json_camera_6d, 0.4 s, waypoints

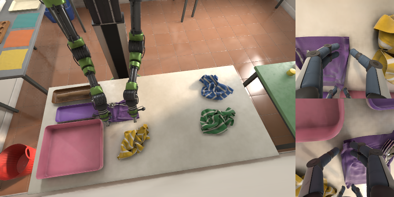R -294 165 1066, 2 43 90, -15 -89 43, 26, tips 0 -22 146, 12 21 147, -12 21 147. L -98 139 1075, 2 44 90, 14 89 -44, 26, tips 0 22 146, 12 -21 147, -12 -21 147. Base. Camera 1057, -1 -44 -90
{"right": {"position": [-0.294, 0.165, 1.066], "rotation": [-0.989, 0.141, -0.048, -0.148, -0.890, 0.432], "gripper": 0.026, "thumb": [0.000, -0.022, 0.146], "index": [0.012, 0.021, 0.147], "middle": [-0.012, 0.021, 0.147]}, "left": {"position": [-0.098, 0.139, 1.075], "rotation": [0.989, -0.138, 0.046, 0.144, 0.887, -0.440], "gripper": 0.026, "thumb": [0.000, 0.022, 0.146], "index": [0.012, -0.021, 0.147], "middle": [-0.012, -0.021, 0.147]}, "base": [0.000, 0.000, 0.000]}

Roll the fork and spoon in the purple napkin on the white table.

{"right": {"position": [-0.299, 0.125, 1.041], "rotation": [-0.989, 0.142, -0.048, -0.149, -0.890, 0.431], "gripper": 0.034, "thumb": [0.000, -0.026, 0.146], "index": [0.012, 0.025, 0.147], "middle": [-0.012, 0.024, 0.147]}, "left": {"position": [-0.104, 0.100, 1.050], "rotation": [0.989, -0.137, 0.046, 0.143, 0.886, -0.440], "gripper": 0.034, "thumb": [0.000, 0.025, 0.146], "index": [0.012, -0.025, 0.147], "middle": [-0.012, -0.025, 0.147]}, "base": [0.000, 0.000, 0.000]}
